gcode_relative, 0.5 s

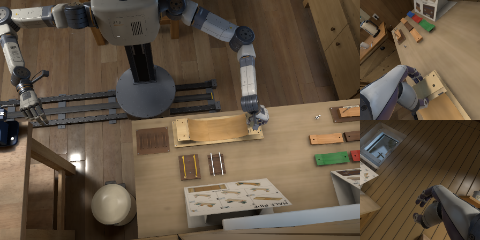R 538 -381 332, 73 29 -62, 57 22 79, 22, tips 15 28 124, 24 65 125, 6 65 125, -10 40 66, -22 39 59. L 571 564 116, 1 -18 -98, -3 -98 18, 47, tips 15 -15 124, 24 -77 125, 6 -78 125, -10 -43 56, -22 -42 51. Base. Camera 1039 123 1528, -35 5 -94, 11 99 1

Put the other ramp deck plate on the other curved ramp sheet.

T1 G91 G1 X0.0 Y0.0 Z0.0 A0.0 B0.0 C0.0 S22.1
T2 G91 G1 X-10.4 Y21.5 Z-8.2 A-1.2 B0.2 C0.7 S32.2
